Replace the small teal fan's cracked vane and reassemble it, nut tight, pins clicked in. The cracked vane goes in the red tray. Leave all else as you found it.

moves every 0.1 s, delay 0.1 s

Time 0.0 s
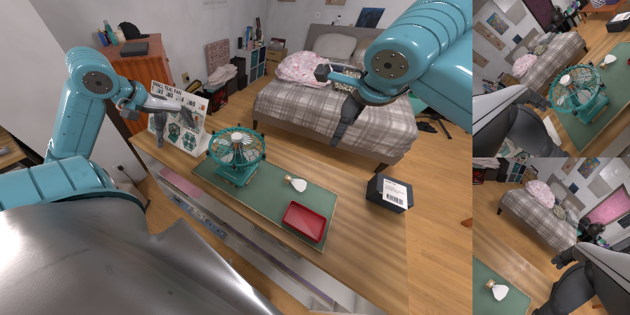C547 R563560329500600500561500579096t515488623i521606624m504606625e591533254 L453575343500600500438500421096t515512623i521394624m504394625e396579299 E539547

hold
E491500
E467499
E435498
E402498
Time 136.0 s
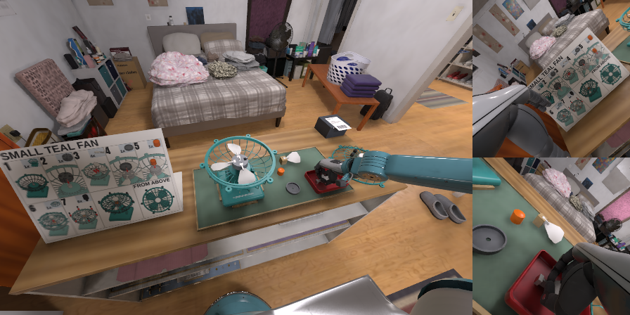C546 R585632347500600500474500597000t517539606i519553608m507544565e627544274 L383558255500600500526500403096t515512623i521394624m504394625e375567190 E486546

Rt500499500i500501500
Rt500498500i500502500
Rt500497500i500503500
Rt500495500i499506500m500500502
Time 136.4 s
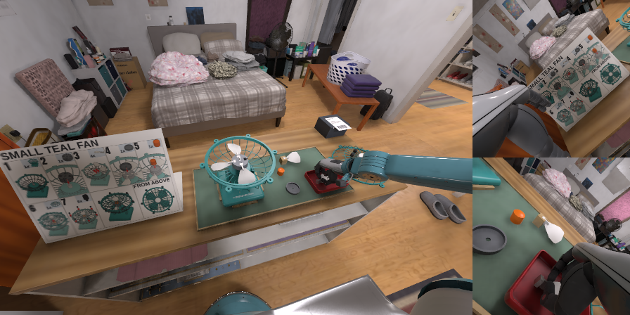C546 R585632347500600500474500597000t517538607i519555608m507544565e627544274 L383559255500600500526500403096t515512623i521394624m504394625e375567190 E486546

Ri499506500m500499505
Rm500500506
Rm500500506
Rm500500504
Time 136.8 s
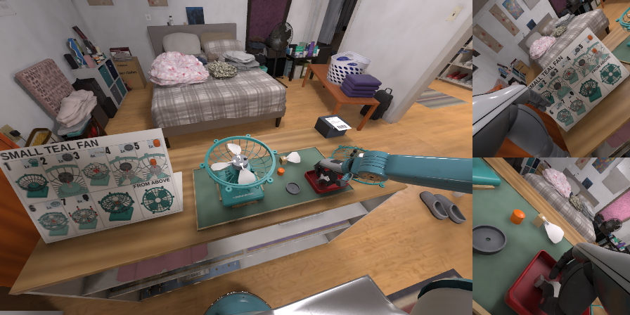C546 R585632347500600500474500597004t517534606i518561608m507544570e627544274 L383559255500600500526500403096t515512623i521394624m504394625e375567190 E486546

R500499500m500500503
R501490500
R500479501
R497475502
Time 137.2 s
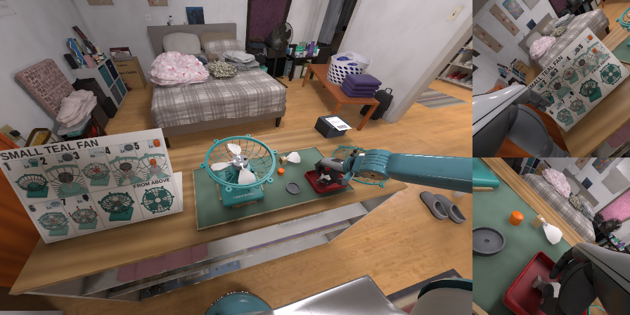C546 R585629347500600500474500597004t517533607i518561608m507544574e628544273 L383559255500600500526500403096t515512623i521394624m504394625e375567190 E486546

R494478506
R487486514501499500500
R479494523
R470499532502500501500
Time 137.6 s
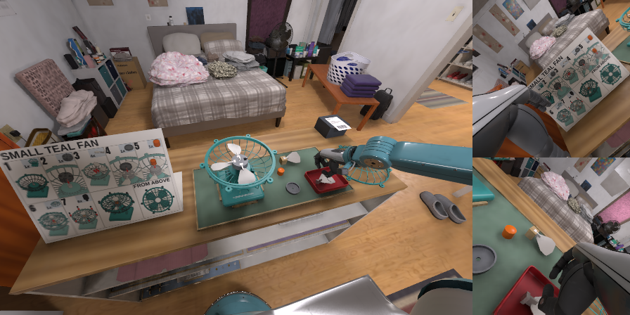C546 R581621351500600501474499596004t517533607i518561608m507544574e628543273 L383558255500600500526500403096t515512623i521394624m504394625e375567190 E486546

R463500539
R461500542502500500500e469499547
R462500540503500500500
R470500532
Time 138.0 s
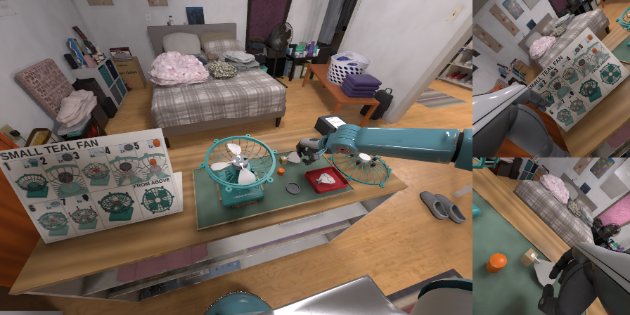C546 R566621367499600503474497596004t517533607i518561608m507544574e618543290 L383558255500600500526500403096t515512623i521394624m504394625e375567190 E486546

R479502522
R489507512
R495511506
R499509501501500500500
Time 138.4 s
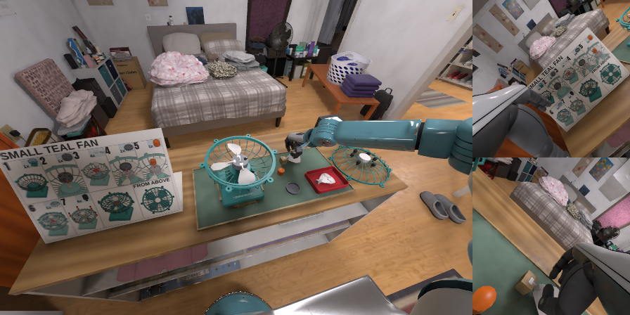C546 R558623375499600504474496596004t517533607i518561608m507544574e609544300 L383558255500600500526500403096t515512623i521394624m504394625e375567190 E486546

R500503500
hold
hold
R499508500t500501499i500498499
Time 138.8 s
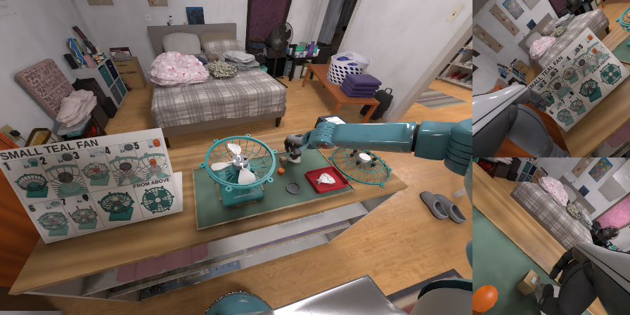C546 R557624375499600505474495596004t517533607i518561608m507544574e608545300 L383558255500600500526500403096t515512623i521394624m504394625e375567190 E486546

R498514499t500503498i500496498m500500499
R498514499t500501499i500498499m500500501
R499510499t500503499i500497499m500500499
R500505500t501505498i501496498m500500497
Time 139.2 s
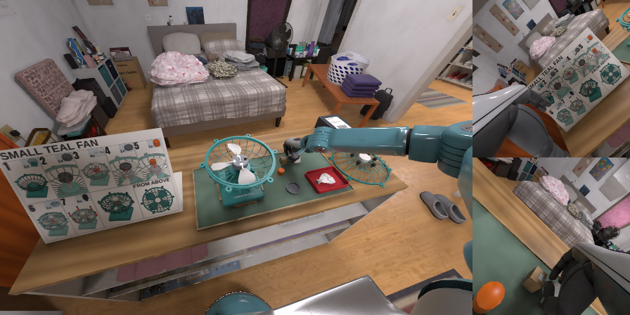C546 R557629375499600505474495596001t517535605i518559607m507544574e607547301 L383558255500600500526500403096t515512623i521394624m504394625e375567190 E486546

R500502500t501506498i501495498
Rt500499501i500502501m500500502
Rm500500502
Rt499496502i499504502
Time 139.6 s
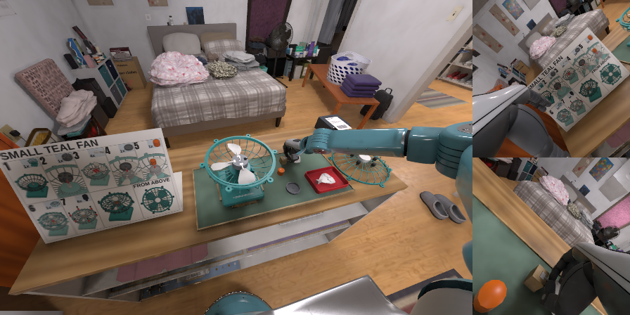C546 R557630375499600505474495596000t518538605i519557606m507543572e606548301 L383558255500600500526500403096t515512623i521394624m504394625e375567190 E486546

Rt500503501i500496501m500500501
hold
hold
R500500500t500503500i501495499
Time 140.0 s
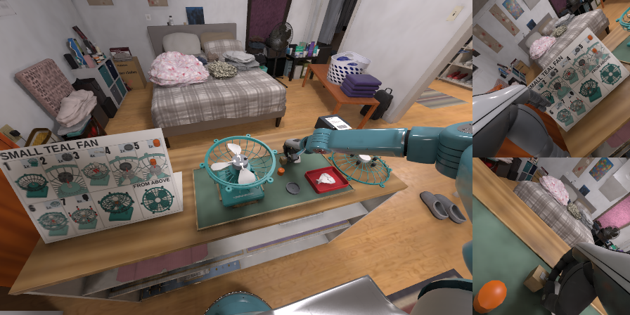C546 R557630375499600505474495596000t518539606i519555608m507543574e606548301 L383558255500600500526500403096t515512623i521394624m504394625e375567190 E486546

Rt500500499i500498499
Rt500502498i500497498m500500498
R500501501m500500497
Rt501504498i501496498m500500497
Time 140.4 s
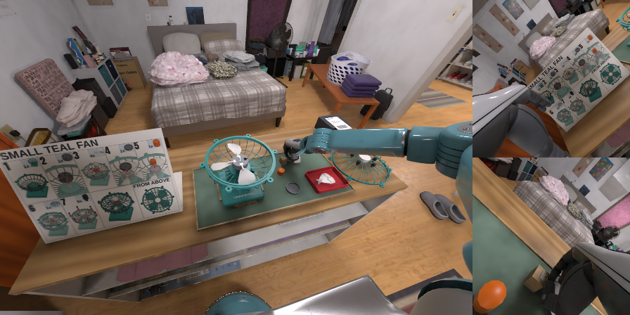C546 R557630375499600505474495596000t518539606i519554608m507543573e606548301 L383558255500600500526500403096t515512623i521394624m504394625e375567190 E486546

R500498500m500500497
R500494500t501505498i501495498m500500497
R499491500t501506497i501495497m500500497
R500490500i501494497m500500497
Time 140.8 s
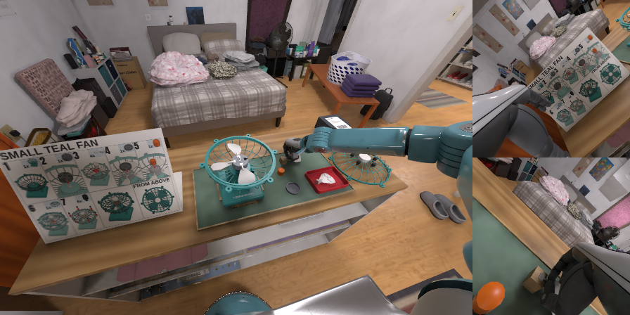C546 R557628375499600505474495596000t518539606i519553608m507544569e607548301 L383558255500600500526500403096t515512623i521394624m504394625e375567190 E486546

R500489500t501507496i501494496m500500497
R500486501e502491499
R500488500t501508496i501493496m500500497e502491499
R500493500
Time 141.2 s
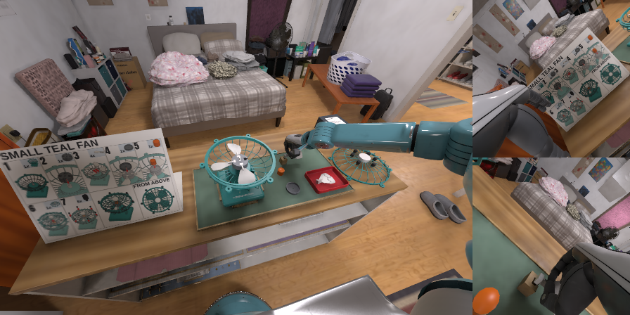C546 R557623375499600505474495596000t518539606i519554608m507544566e608545301 L383558255500600500526500403096t515512623i521394624m504394625e375567190 E486546

hold
Rm500501498
hold
R500499500
R500491500501500500500
R500480500502500499500
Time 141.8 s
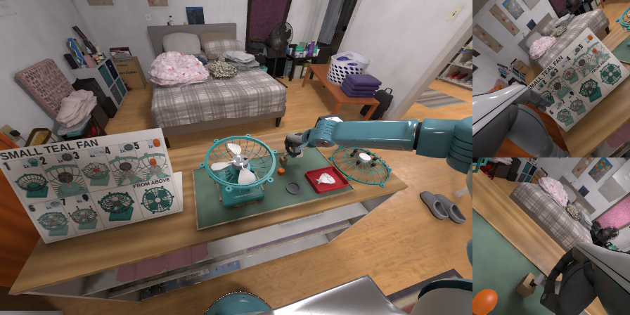C546 R557622375499600505474495596000t518539606i519554608m507545563e608544300 L383558255500600500526500403096t515512623i521394624m504394625e375567190 E486546

R499467499502500498500
R499458499503500497500
R499454499503500497500
R499453499503500497500
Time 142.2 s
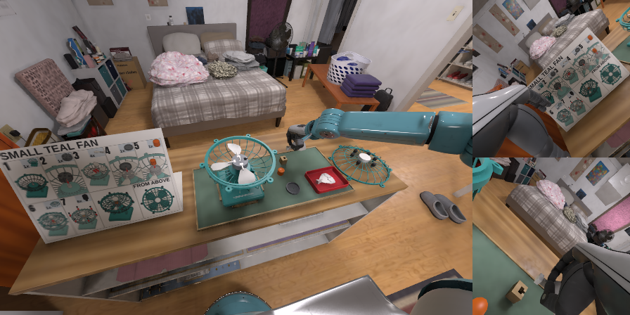C546 R556610375501600509474492596000t518539606i519554608m507545563e611540298 L383558255500600500526500403096t515512623i521394624m504394625e375567190 E486546

R495457497504500497500e504484495
R491462494504500497500
R484471489504500496500
R478478485504499496500
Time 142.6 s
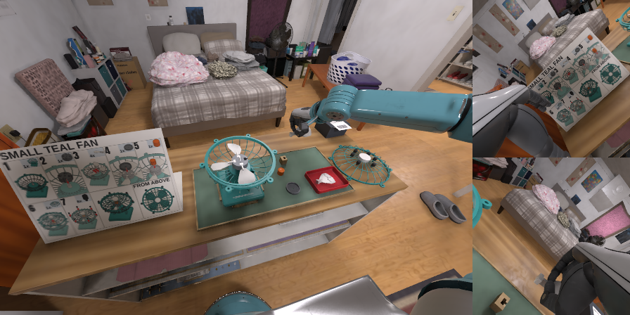C546 R555591374506599514473488596000t518539606i519554608m507545563e613534296 L383558255500600500526500403096t515512623i521394624m504394625e375567190 E486546

R470486480505499496500
R465494476505500495500
R461499474505500495500e479493518
R459500473506500495500
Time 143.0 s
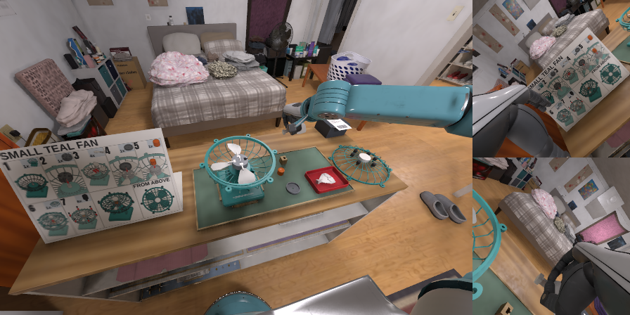C546 R543585366512597522472482594000t518539606i519554608m507545563e609532299 L383558255500600500526500403096t515512623i521394624m504394625e375567190 E486546

R459500472506499495500
R459501472505499496500
R459501473505500496500e459496524
R460501473505500495500e453495523
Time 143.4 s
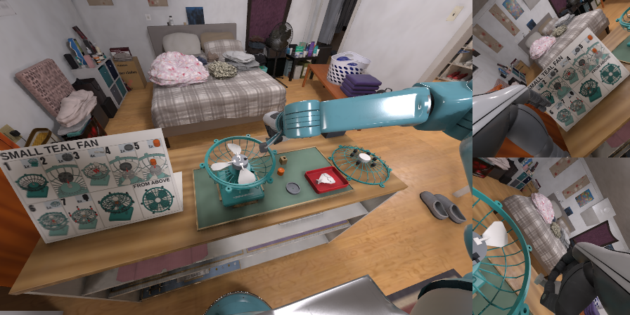C546 R527585354518594530470476592000t518539606i519554608m507545563e597530308 L383558255500600500526500403096t515512623i521394624m504394625e375567190 E486546

R464501476505500495500e454495519
R471501481504499497500
R481505487502499498500
R489509493501500499500
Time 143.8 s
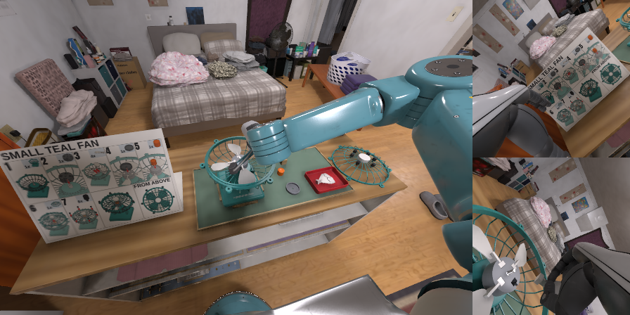C546 R512585345523590537468471590000t518539606i519554608m507545563e579529316 L383559255500600500526500403096t515512623i521394624m504394625e375567190 E486546

R496513497
R499514499
R500509500
hold
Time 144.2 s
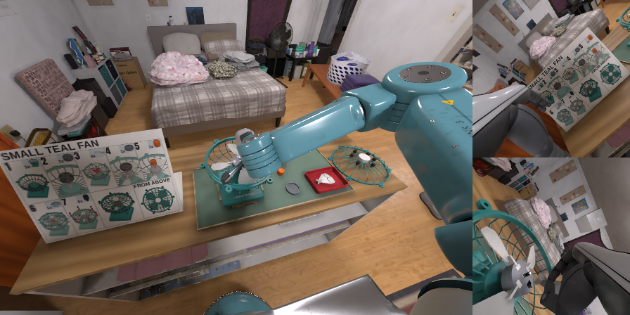C546 R509590343524590537468471590000t518539606i519554608m507545563e574532317 L383559255500600500526500403096t515512623i521394624m504394625e375568190 E486546

R500500500
hold
hold
R500502500499501500500
R501504500499502500500
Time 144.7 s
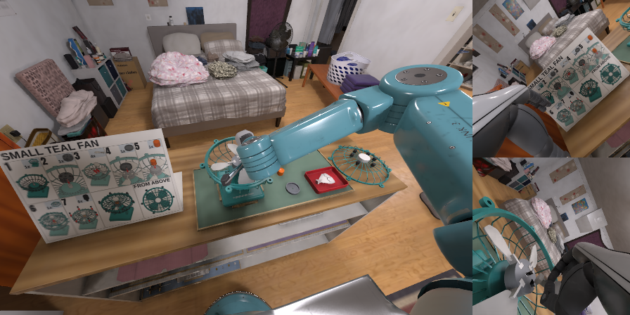C546 R509591343524590537468471590000t518539606i519554608m507545563e574533317 L383559255500600500526500403096t515512623i521394624m504394625e375568190 E486546

R501505500499502500500
R500504500
R500503499
R500501499499500499500
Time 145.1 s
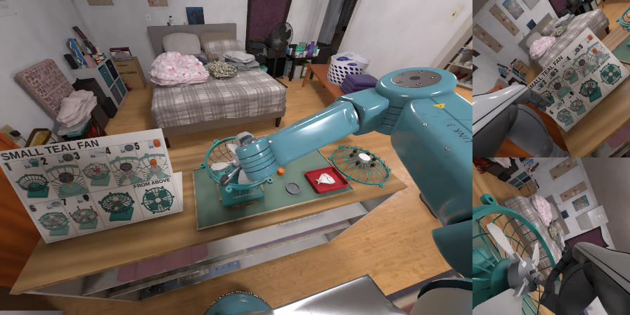C546 R509593343524590536470472591000t518539606i519554608m507545563e574534317 L383559255500600500526500403096t515512623i521394624m504394625e375568190 E486546

R500500500495502498500
R500499501490504498500
R499500502487505497500
R499500503487505497500e494494501
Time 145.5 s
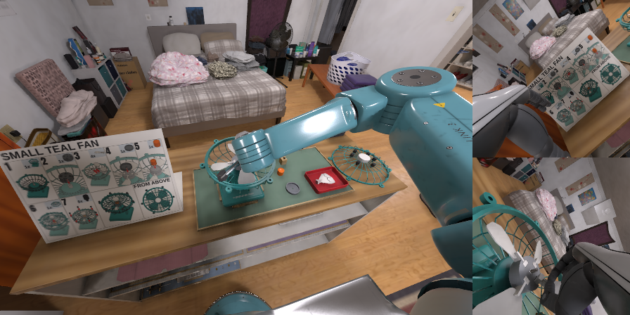C546 R509593342528592526473482594000t518539606i519554608m507545563e573534318 L383559255500600500526500403096t515512623i521394624m504394625e375568190 E486546

R499500503490504499500
R499500502493503501500
R501500501496502505500
R502501500497501508500
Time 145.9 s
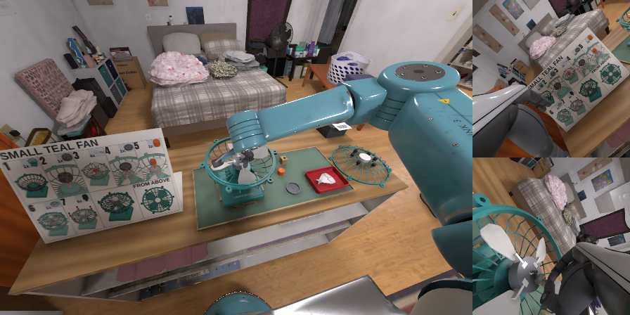C546 R509593343530595512478495597000t518539606i519554608m507545563e572532317 L383558255500600500526500403096t515512623i521394624m504394625e375567190 E486546

R502502500498500509500
R502502501498499509500
R502502501498498509500
R502502501498498509500
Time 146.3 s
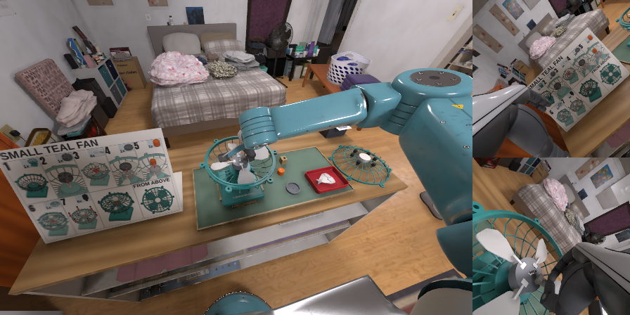C546 R510593343517598508478496597000t518539606i519554608m507545563e578534316 L383558255500600500526500403096t515512623i521394624m504394625e375567190 E486546

R502501501498500510500
R502502500498501510500
R502502500498500508500
R502502501498499507500
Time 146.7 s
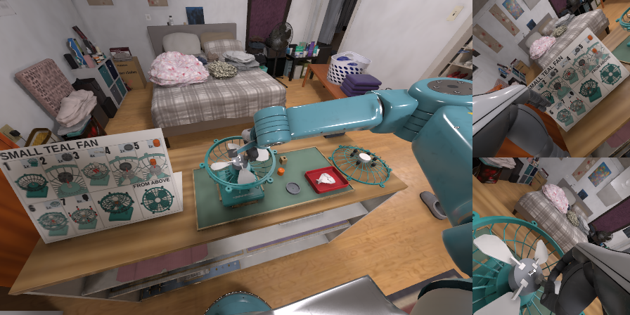C546 R510594343504600505478496597000t518539606i519554608m507545563e586536314 L383558255500600500526500403096t515512623i521394624m504394625e375567190 E486546

R501502501498499506500
R501503500499499505500
hold
hold
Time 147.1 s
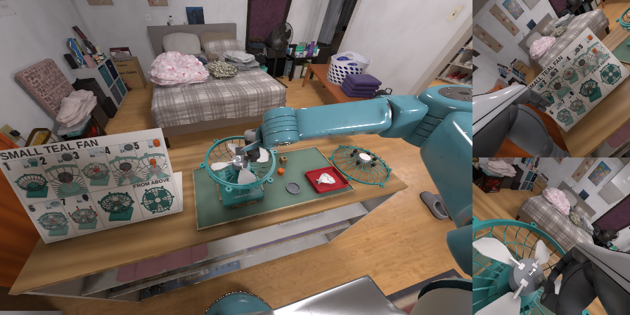C546 R510595343496600503477496597000t518539606i519554608m507545563e590538312 L383558255500600500526500403096t515512623i521394624m504394625e375567190 E486546

hold
R500502501500499501500
R501504501499498502500
R501505501e504500498
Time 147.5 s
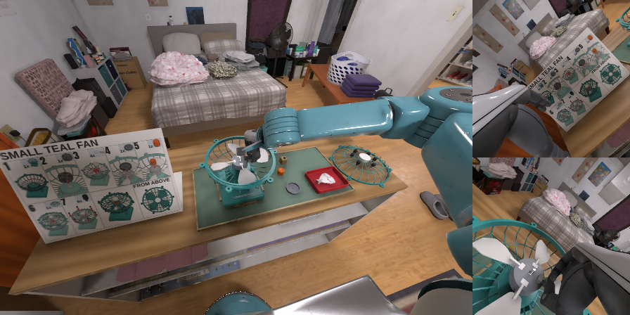C546 R510596343495600503476496597000t518539606i519554608m507545563e591539312 L383558255500600500526500403096t515512623i521394624m504394625e375567190 E486546

R500506500500499502500e501500499
R500506500500500502500
hold
hold
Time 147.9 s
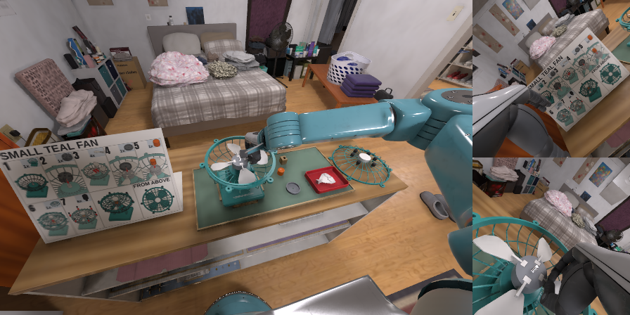C546 R510598343492600502475496597000t518539606i519554608m507545563e593539311 L383558255500600500526500403096t515512623i521394624m504394625e375567190 E486546

hold
Rt501504498i501496498
Rt500501500i500499500
Rt500499500i500501500
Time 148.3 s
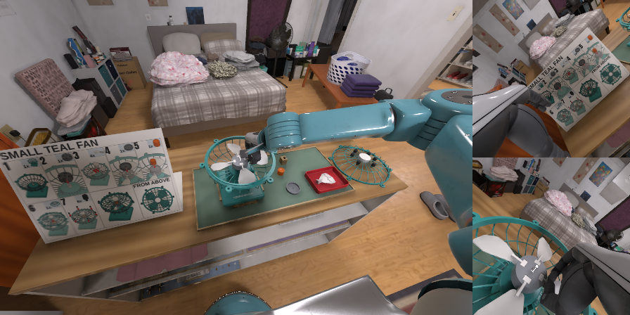C546 R510598343492600502475496597000t518539606i519554608m507545563e593539311 L383558255500600500526500403096t515512623i521394624m504394625e375567190 E486546

Rt500498500i500502500
Rt500497500i500503500
Rt500495500i499506500m500499504
Rt500497500m500499506
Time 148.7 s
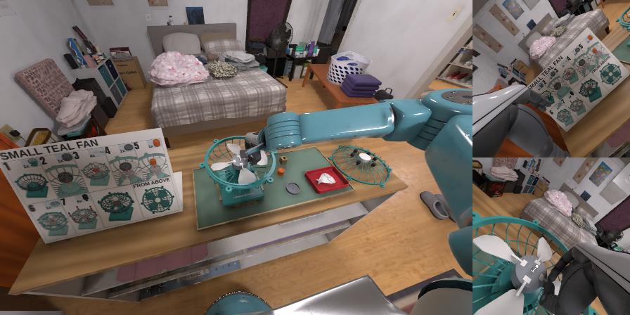C546 R510598343492600502475496597000t518537606i519556609m507545563e593539311 L383558255500600500526500403096t515512623i521394624m504394625e375567190 E486546

hold
Rm499500506
Ri500500499m499500506
R500495500m500500502
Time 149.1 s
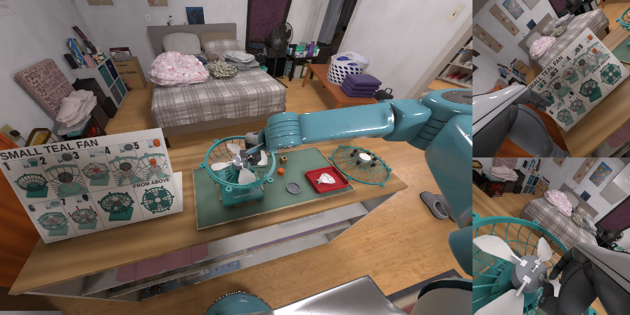C546 R510598343492600502475496597003t518534606i518560608m506543570e593539311 L383558255500600500526500403096t515512623i521394624m504394625e375567190 E486546

R500485500m500500502
R500476500m500500502
R500473500
R500479500
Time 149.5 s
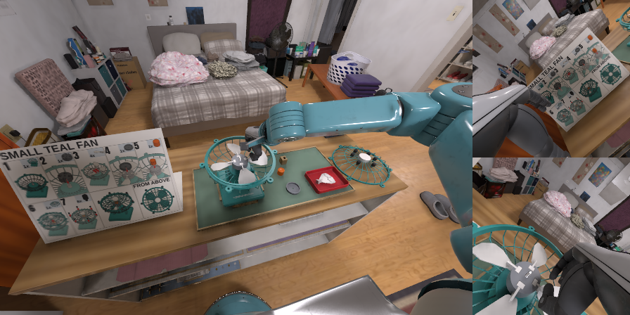C546 R510591343492600502475496597003t518534606i518560608m506543573e593537311 L383558255500600500526500403096t515512623i521394624m504394625e375567190 E486546

R500489500
hold
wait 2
Rt500499501i500501502
Rt500493508i499509510m499501509
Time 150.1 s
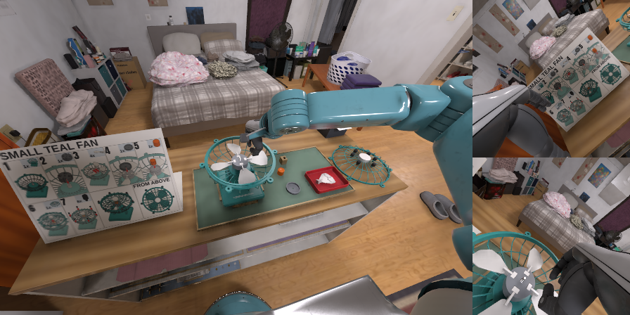C546 R510587343492600502475496597003t518534606i518560608m506543574e593534310 L383558255500600500526500403096t515512623i521394624m504394625e375567190 E486546

Rt500478517i499524517m499508530
Rt499465516i502537514m498535547
Rt499465509i505535506m500555540
Rt498475501i506521500m501553522
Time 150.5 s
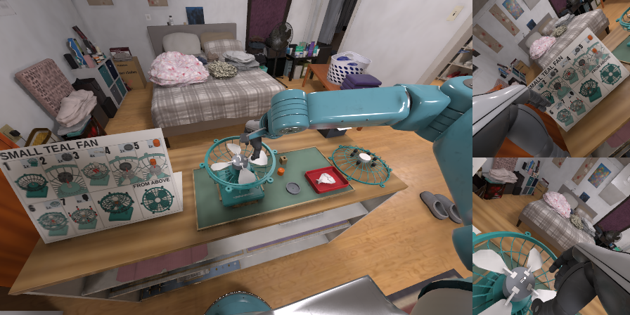C546 R510587343492600502475496597053t517507624i518591626m505560614e593534310 L383558255500600500526500403096t515512623i521394624m504394625e375567190 E486546

Rt498486499i505508499m502531504
Rm501515500
hold
R500498500t500506502i500497501m500496500
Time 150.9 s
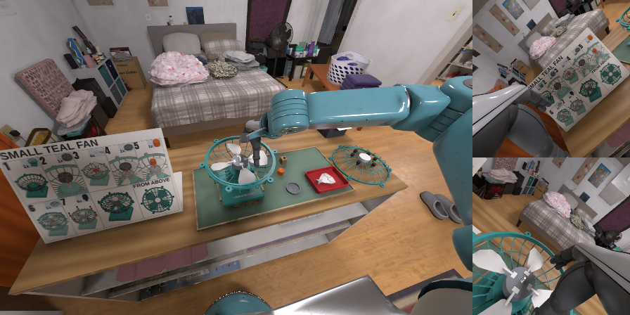C546 R510587343492600502475496597096t515488623i524605625m506604626e593534310 L383558255500600500526500403096t515512623i521394624m504394625e375567190 E486546

R501493500500499500500t500507502i500495501m500496500
R505489500500497500500i500496500m500496499
R512491499500494500500i500498500m500497500
R522496497500489499500i500502499
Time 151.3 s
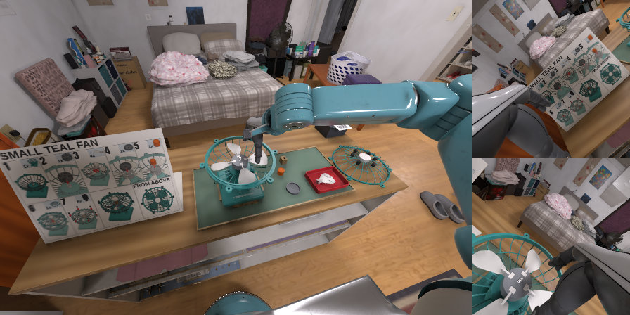C546 R512584343492600502472496596089t515495625i524596627m506601625e595533310 L383558255500600500526500403096t515512623i521394624m504394625e375567190 E486546

R536499495500482498500i500503498e540501471
R548500493500475497500t500501500i500508498e549503459
R556500492500471497500t500505501i500506499m500497500e549506451
R558500492500470497500t500500499m501500500
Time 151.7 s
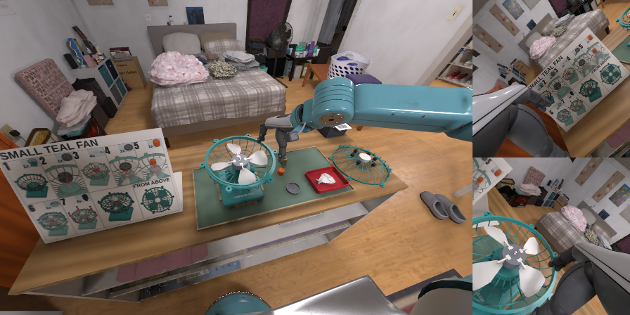C546 R528583341495600500446497584088t515495625i523598627m506599625e610534298 L383558255500600500526500403096t515512623i521394624m504394625e375567190 E486546

R553500493500472498500t500499500i500499499m500501500
R545503494500476498500i500501500
R534510496500482498500i501499500
R524519497500487498500i500499500
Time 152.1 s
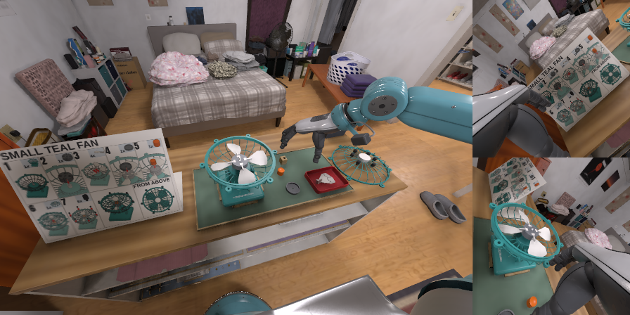C546 R549584338498600500419498559090t515495625i523601626m506599625e624538280 L383558255500600500526500403096t515512623i521394624m504394625e375567190 E486546

R514529499500492498500i500499500
R507536500i500502499
R502542500500499499500i500503499
R500544500i501504498
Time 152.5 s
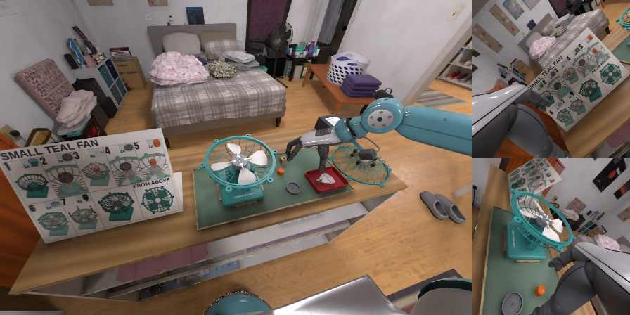C546 R555597338500600500414500551087t515495625i523596627m506599625e626540277 L383558255500600500526500403096t515512623i521394624m504394625e375567190 E486546

R500545500i501503499
R500544500i501505498
R500544500i500503499
R500541501i500505498e493506512
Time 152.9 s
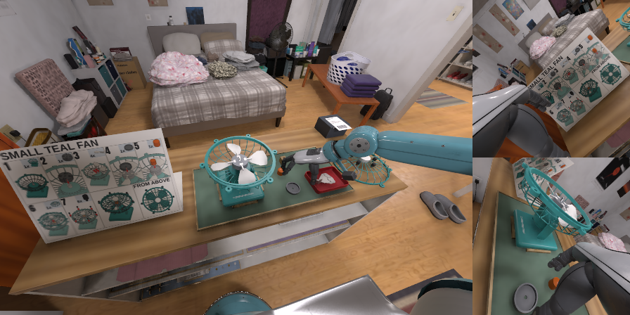C546 R555616338500600500414500550087t515495625i524595627m506599625e625543280 L383558255500600500526500403096t515512623i521394624m504394625e375567190 E486546

R500532501i500503499e493503512
R500521500i500505498e495503508
R500511499i500503499e497504504
Ri501506498
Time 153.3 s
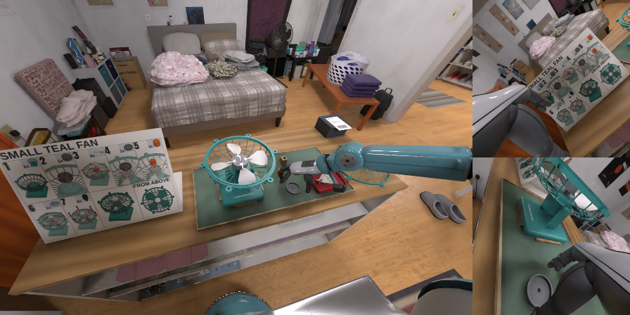C546 R554628338500600500414500550087t515495625i523594628m506599625e622545284 L383558255500600500526500403096t515512623i521394624m504394625e375567190 E486546

Ri501504499
Ri501506498
Ri500507498m500499500
R501503500t500505500i500502498m500494500
R501509500t500511500i500497498m500488500
R501510500m500488500
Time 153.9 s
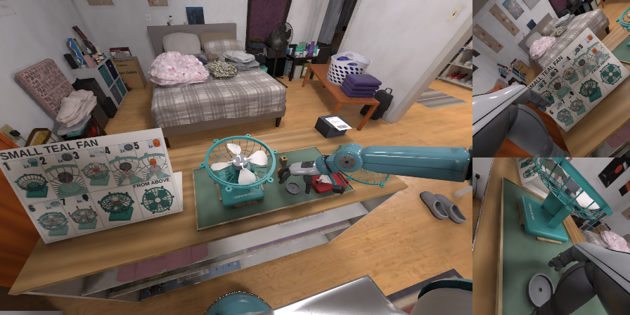C546 R555629338500600500414500550086t515496625i524596627m506597625e622546284 L383558255500600500526500403096t515512623i521394624m504394625e375567190 E486546

R500507500t500509499i500497498m500488500
R500504500t500509500i500494499m500488500
Rt500510500i500489500m500488500
Rt500510500i500489500m500488500
